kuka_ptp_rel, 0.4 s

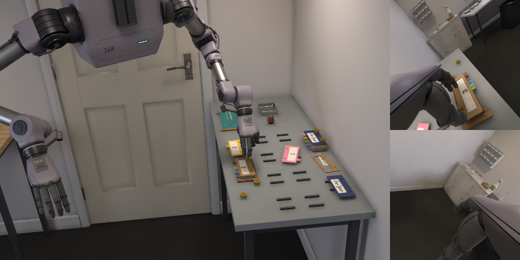R joints -49 58 135 5 -47 54, 304 -370 1028, 0 0 -100, 100 0 0, 96, tips 15 -12 123, 26 105 124, 5 106 125, -16 106 122, -40 102 103. L joints -50 40 115 41 -25 -17, 206 378 875, -1 -1 -100, -90 44 1, 56, tips 15 -11 124, 24 -82 125, 5 -82 125, -11 -40 66, -27 -38 59. Torso joints 707. Base. Camera 1374 -513 1709, -78 45 -45, 53 84 -8

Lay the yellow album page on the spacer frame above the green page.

R: PTP_REL {A1 0.24, A2 -0.54, A3 0.08, A4 0.26, A5 -0.24, A6 -0.69}
L: PTP_REL {A1 -5.61, A2 -9.08, A3 -5.51, A4 -50.68, A5 4.63, A6 61.50}
L: GRIP(56.1)
